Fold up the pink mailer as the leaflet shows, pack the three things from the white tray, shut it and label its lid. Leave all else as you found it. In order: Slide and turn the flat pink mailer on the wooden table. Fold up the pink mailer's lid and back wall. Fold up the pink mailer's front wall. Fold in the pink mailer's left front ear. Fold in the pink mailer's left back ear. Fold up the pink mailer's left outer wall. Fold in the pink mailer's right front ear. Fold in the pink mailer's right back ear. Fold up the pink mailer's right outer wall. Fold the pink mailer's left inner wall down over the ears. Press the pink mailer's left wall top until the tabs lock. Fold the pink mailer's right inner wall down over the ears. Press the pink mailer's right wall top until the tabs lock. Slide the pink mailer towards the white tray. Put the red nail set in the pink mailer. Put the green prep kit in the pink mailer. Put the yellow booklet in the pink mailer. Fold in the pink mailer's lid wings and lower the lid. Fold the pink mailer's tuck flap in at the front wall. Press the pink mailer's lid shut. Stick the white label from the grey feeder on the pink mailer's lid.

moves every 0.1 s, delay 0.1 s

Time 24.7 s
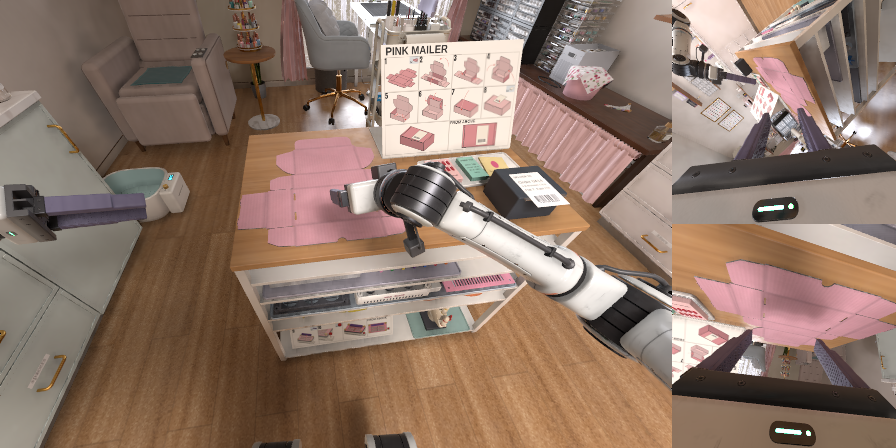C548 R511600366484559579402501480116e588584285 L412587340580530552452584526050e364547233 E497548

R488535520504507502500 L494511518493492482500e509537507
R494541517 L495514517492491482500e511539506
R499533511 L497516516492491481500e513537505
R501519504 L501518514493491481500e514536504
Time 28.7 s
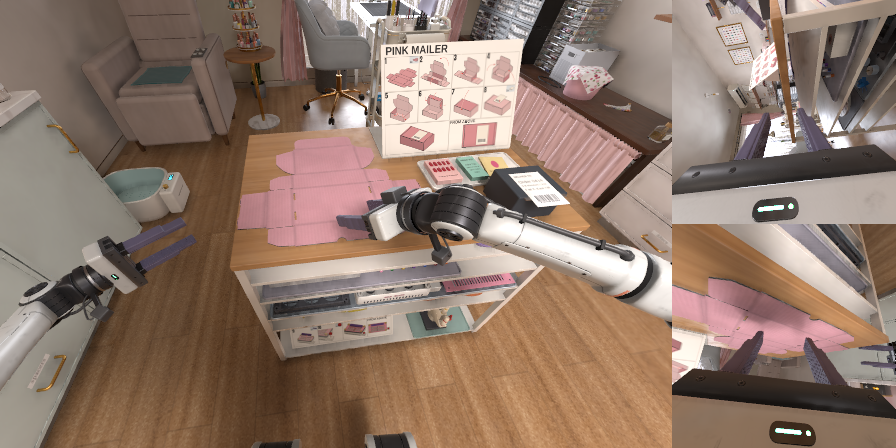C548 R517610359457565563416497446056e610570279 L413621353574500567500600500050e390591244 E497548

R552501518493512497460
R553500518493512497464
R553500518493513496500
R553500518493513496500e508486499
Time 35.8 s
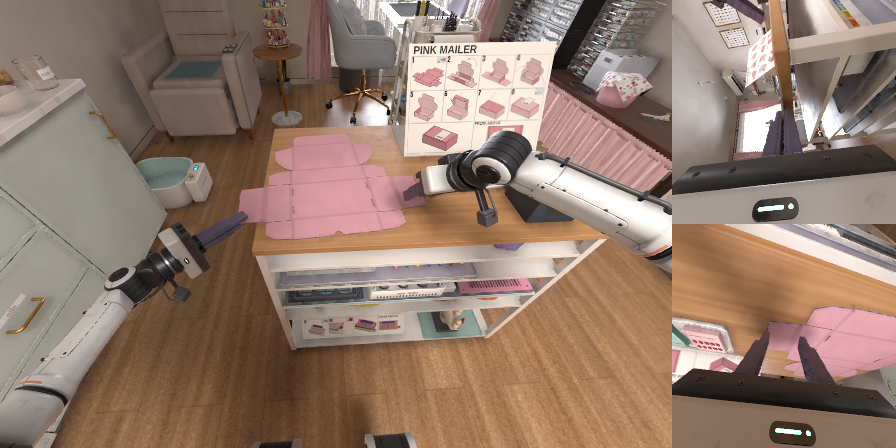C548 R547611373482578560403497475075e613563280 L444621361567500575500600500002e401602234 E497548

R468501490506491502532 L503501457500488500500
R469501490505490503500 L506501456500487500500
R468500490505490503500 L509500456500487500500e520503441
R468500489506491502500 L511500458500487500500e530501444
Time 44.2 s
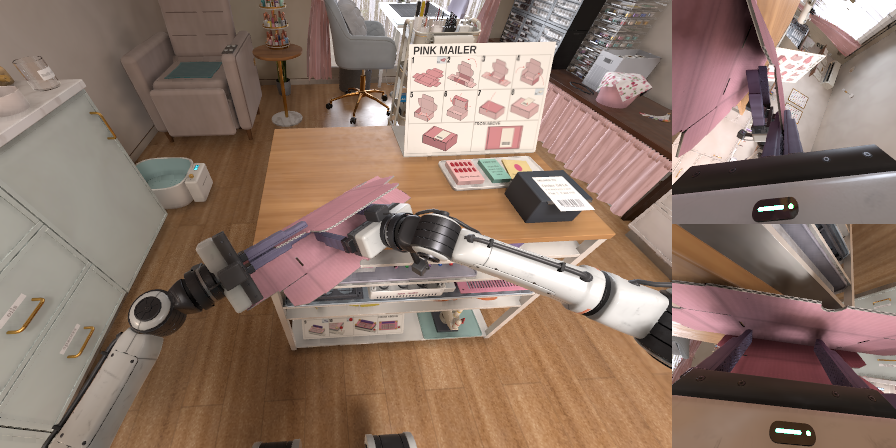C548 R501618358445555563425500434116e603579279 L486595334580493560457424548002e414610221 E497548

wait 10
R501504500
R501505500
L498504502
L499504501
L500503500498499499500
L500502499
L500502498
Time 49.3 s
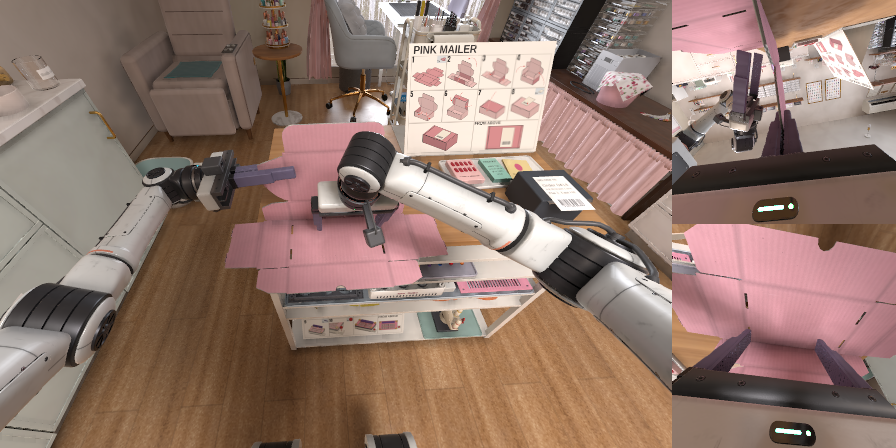C548 R507613351497591541400500494120e577572296 L480583361599489506493495600002e418581282 E497548

hold
hold
R499509503496500500500
R499517506493500500500
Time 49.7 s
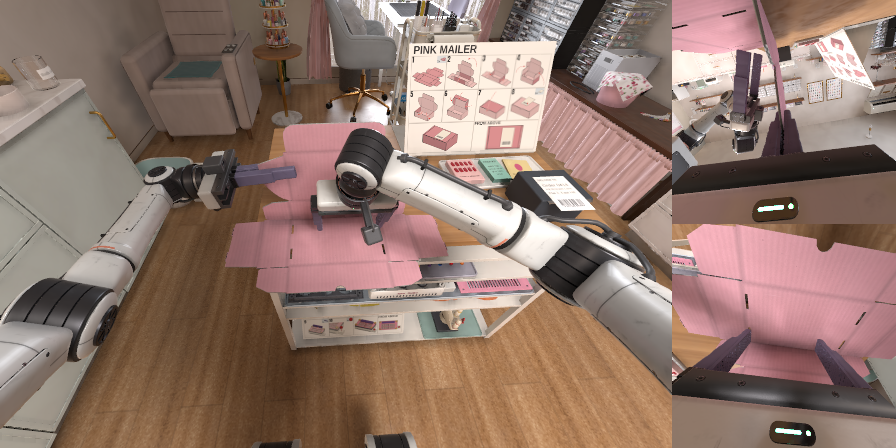C548 R507614351498592538400500494120e575572297 L480583361599489506494495600002e418580283 E497548

R500515504
R500510501499499500500
R500508500
R500507500500500500500 L500500500501500500540
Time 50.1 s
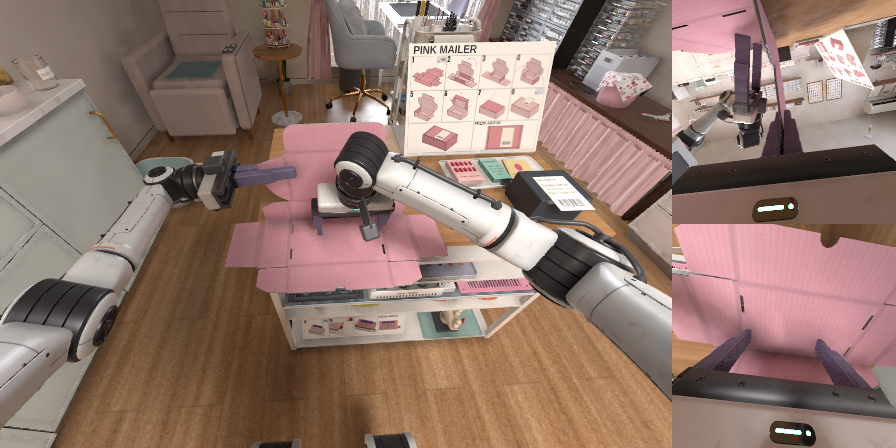C548 R507619352498594534400500493120e574573296 L480583361599490506494495600002e418580282 E497548

R500505500 L500500500501500500540
L500500500500500500540
L500500500500500500540
L500500500500500500533
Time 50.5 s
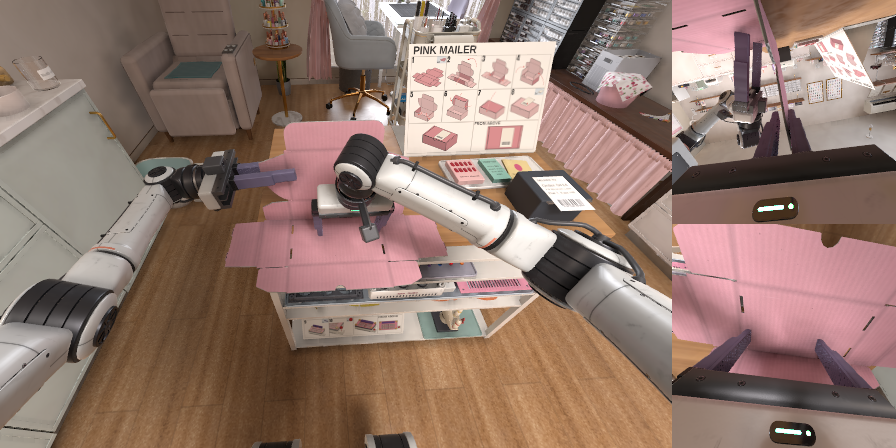C548 R507619353498594535400500493120e574573297 L480583361599490506493495600038e418580282 E497548

hold
hold
hold
L500501501
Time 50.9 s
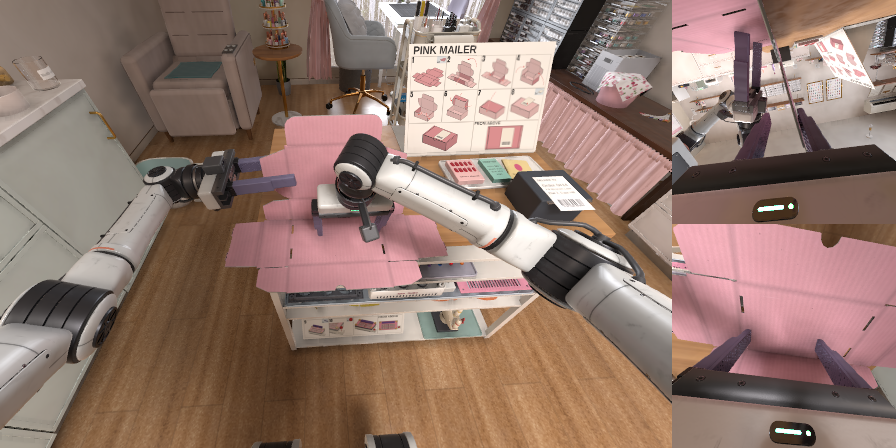C548 R507619353498594535400500493120e574573297 L480583361599490506493495600050e418580282 E497548

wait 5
L500501501
hold
hold
L486498500500497500500
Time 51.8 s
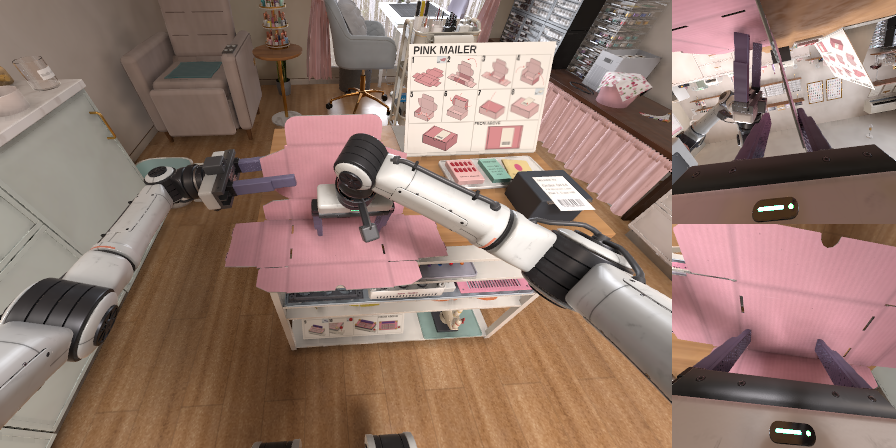C548 R507619353498594535400500493120e574573297 L480583361599490506494494600050e418580283 E497548

L471495500500495500500
L465495500500494500500e477504486
L467495500500494500500e478502486
L467495500500494500500e481502487
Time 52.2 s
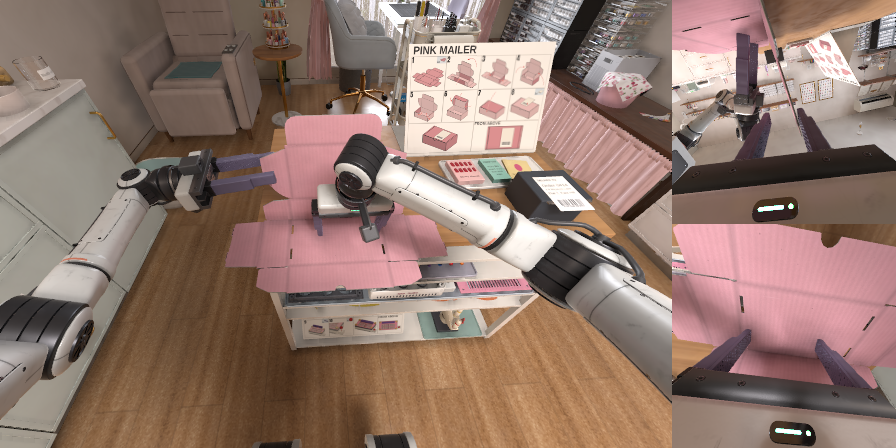C548 R507620353498594535400500493120e574573296 L466581361598490515485494599050e409582277 E497548

L470495500500495499500e484502489
L482497501500497499500e491501494
L494500501
hold
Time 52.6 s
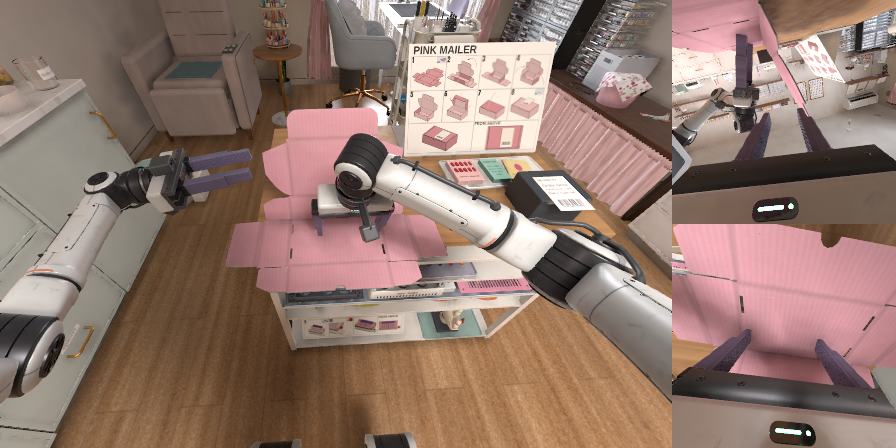C548 R507619353498594535400500493120e574573297 L458579361597489520480494598050e405583274 E497548

hold
hold
R500505500498500500500 L497507480499499501500
R500506500495500500500 L493513459498498503500
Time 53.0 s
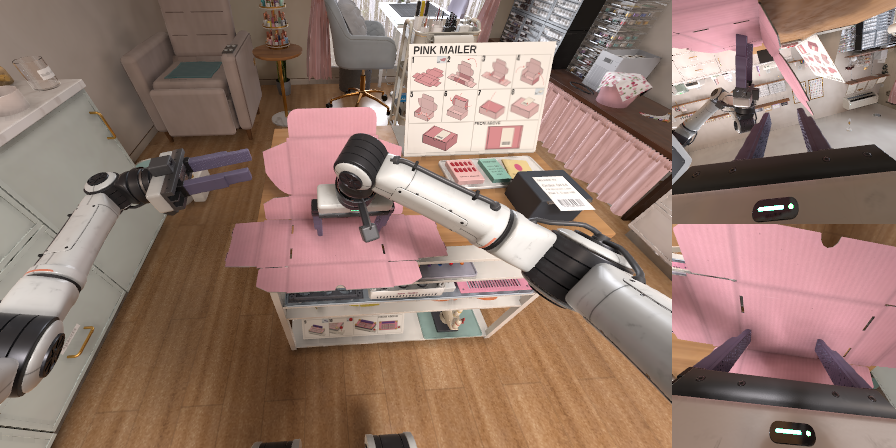C548 R507619353498594534400500493120e573573297 L457580357597490520479495598050e403585269 E497548

R500506500493500500500 L491517451496496508500
R500506500492500500500 L492517452493494512460
R500506500491500500500 L493518452492493513460e463496435
R500506500491500500500 L493519452492493513460e464486438
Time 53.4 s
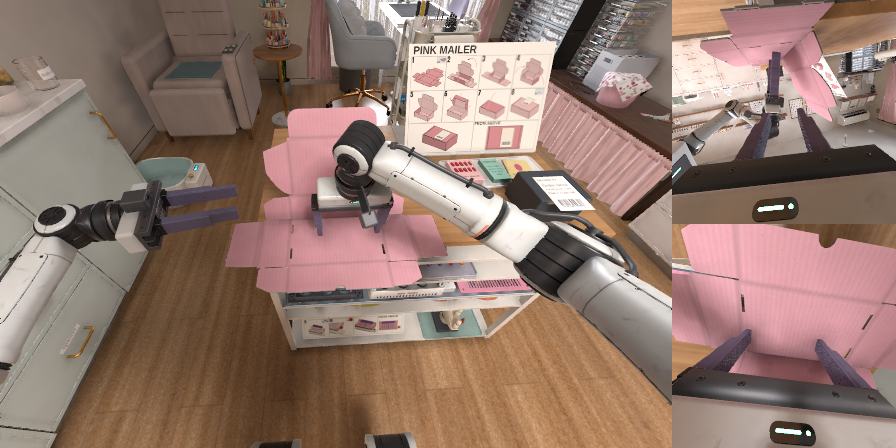C548 R507620353499598522400500493120e570571298 L453588336595508530470500595050e388590241 E497548

R500506500490500500500 L496520452492493513500e469479442
R500506500490500499500 L501523454493493513463e474474447
R500506500491500499500 L512527459493494513500
R500506500492500500500 L521532465492494514500
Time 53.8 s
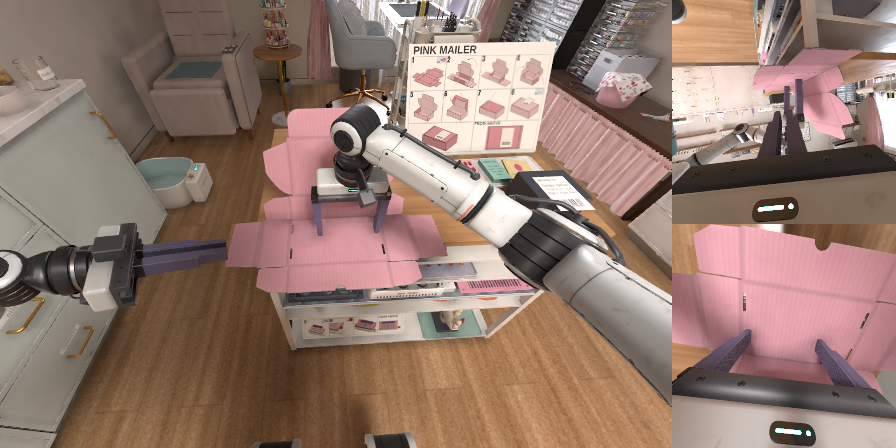C548 R507620353500600507400500493120e564567301 L454598316587531538459503591009e376579218 E497548

R500506500494500500500 L526534470492493514500
R500506500496500500500 L529534474492493513500
R500505500498500500500 L529530481493494511500
L527527489494494510500
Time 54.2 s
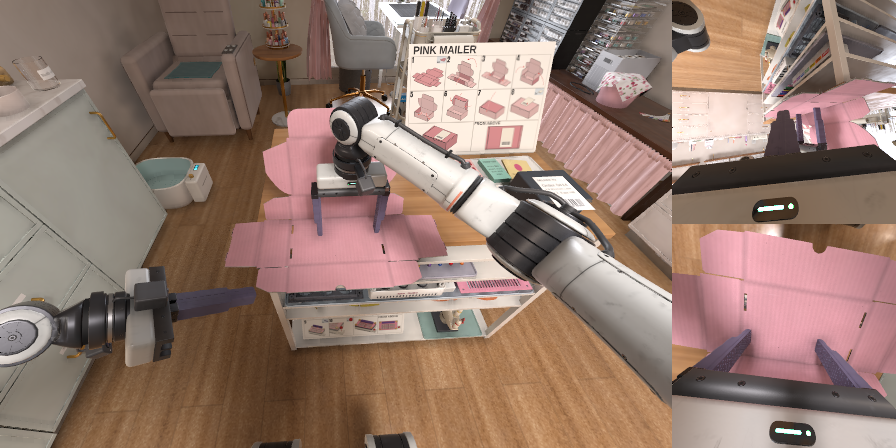C548 R507620353500600500400500493120e561565302 L467613304574552542449504586000e371571217 E497548

L528527496493494511500
L531530504492493513500
L535533510492492514500
L536533512493492514500
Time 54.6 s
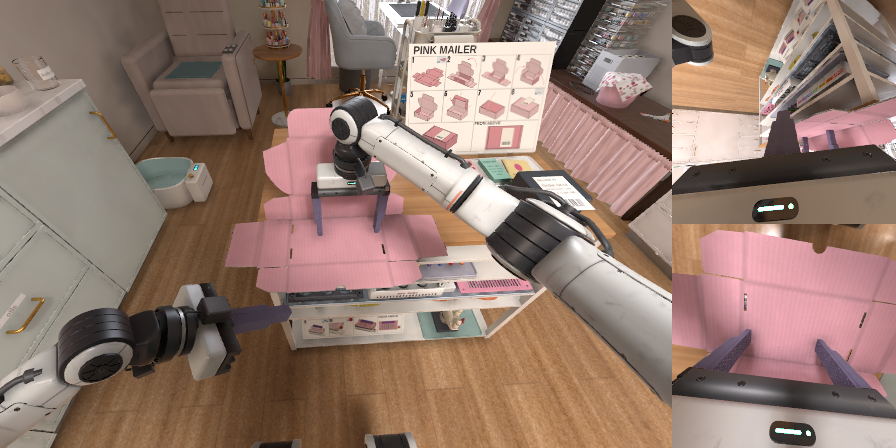C548 R507620353500600500400500493120e561565301 L482626305559569542439503579000e388594226 E497548

L534529515494493513500
L528523524496495509500
L520516526498498504500
L509508514499499501500
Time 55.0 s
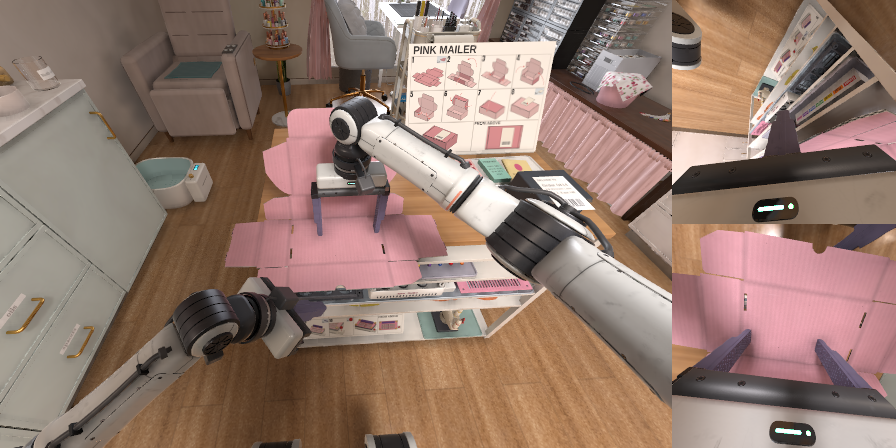C548 R507620353500600500400500493120e561565301 L494636314546579541433500575000e408605239 E497548

L502502503
L500501500
hold
L499496500
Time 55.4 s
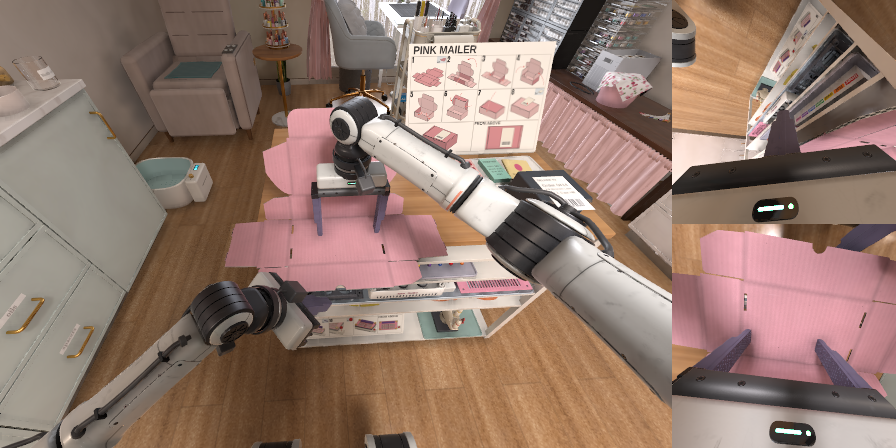C548 R507620353500600500400500493120e561565301 L495637315546579541433500574000e409606240 E497548

L499483498
L500472497
L501466499
L500465504
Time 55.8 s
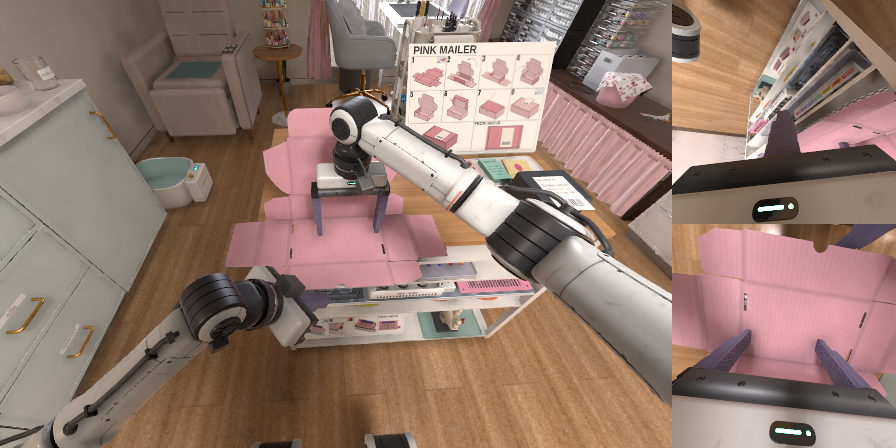C548 R507620353500600500400500493120e561565301 L495626314546579541433500574000e410605244 E497548

L500470507
L500474511
L500477515
L500480517
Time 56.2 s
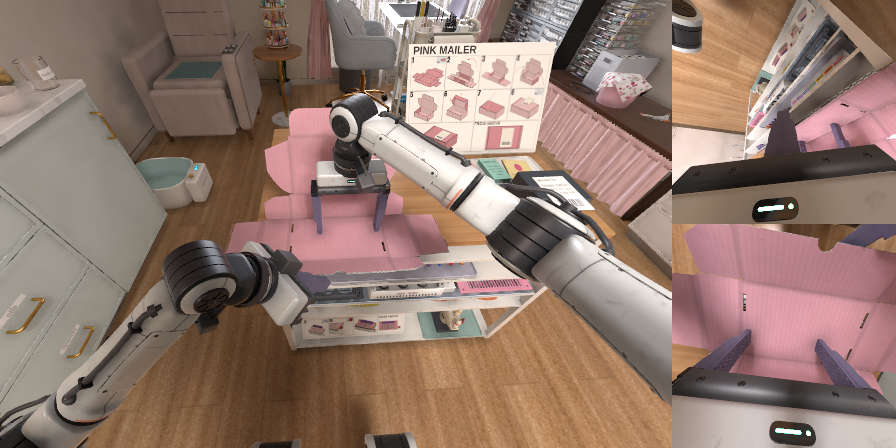C548 R507619353500600501400500493120e561565302 L494615317545579541433500574000e412602253 E497548

L500483518
L499487519
L499490520
L499493521
